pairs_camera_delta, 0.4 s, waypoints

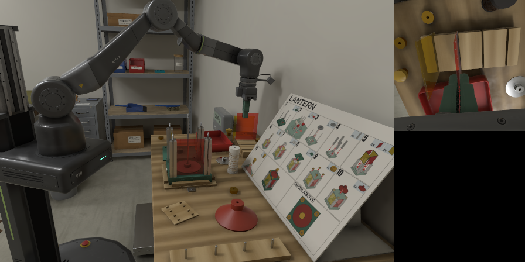R 199 -66 1035, -3 94 33, 6 33 -94, 2. Base. Camera 406, 3 -95 -32

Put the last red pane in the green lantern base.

position x=-20 y=-85 z=-51 rotation rx=+0.1 ry=+0.0 rz=+0.1 grip=-2 | base forward=+0 left=+0 turn_left=+0.0
